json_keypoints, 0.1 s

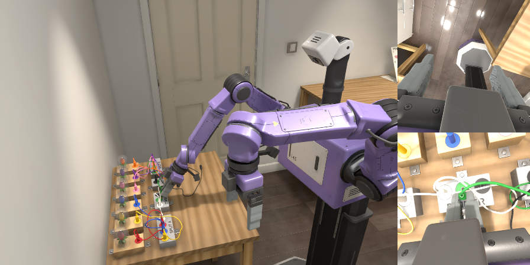R 616 -281 64, 56 -9 -83, -16 -99 0, 10. L 532 248 382, 0 0 -100, 0 -100 0, 94. Base. Camera 798 718 882, -30 -83 -47, -93 36 -6
{"right": {"points": [548.8, -270.3, 163.3, 617.9, -266.0, 64.2, 613.2, -295.8, 64.2]}, "left": {"points": [531.3, 247.9, 501.6, 531.4, 191.0, 381.5, 531.6, 305.0, 381.6]}, "base": [0.0, 0.0, 0.000]}

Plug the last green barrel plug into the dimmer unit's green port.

{"right": {"points": [560.7, -271.4, 166.0, 629.3, -272.2, 67.0, 626.0, -292.1, 67.0]}, "left": {"points": [530.6, 249.0, 501.6, 530.7, 192.0, 381.6, 531.0, 306.0, 381.5]}}
